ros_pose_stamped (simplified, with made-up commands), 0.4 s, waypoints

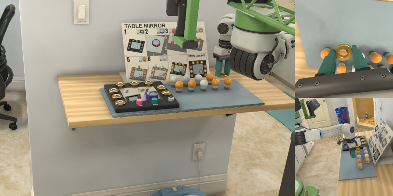R 787 -156 111, 0 0 -100, -27 96 -1, 40. Base. Camera -710 668 730, 87 -28 -41, -28 -96 5
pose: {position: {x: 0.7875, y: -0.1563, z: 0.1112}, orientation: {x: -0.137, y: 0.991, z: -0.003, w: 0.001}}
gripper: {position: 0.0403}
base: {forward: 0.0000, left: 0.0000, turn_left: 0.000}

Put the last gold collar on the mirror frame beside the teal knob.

pose: {position: {x: 0.7473, y: -0.0159, z: 0.0928}, orientation: {x: -0.069, y: 0.998, z: -0.001, w: 0.001}}
gripper: {position: 0.0013}
